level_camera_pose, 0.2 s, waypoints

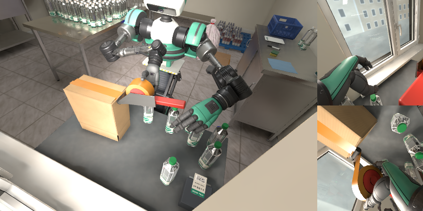R -45 412 486, -33 -1 -95, 5 100 -3, 96, tips 0 -12 121, 22 108 121, 3 107 123, -14 102 120, -30 92 108. L 106 401 309, -54 84 0, 59 38 71, 57, tips 15 -11 125, 24 -82 125, 6 -83 125, -10 -40 66, -21 -39 60. Base. Camera 792, 6 72 70, 100 -8 0
R489603371467499405505600497096t500500500i500500500m500500500r500500500l500500500 L526600327446584500559538571057t500500500i500500500m500500500r500500500l500500500 B500500500

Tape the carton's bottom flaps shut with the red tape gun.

R488605372467499405503600498089t496534503i498490503m500487501r502485502l503488503 L527600327446584499559538571058
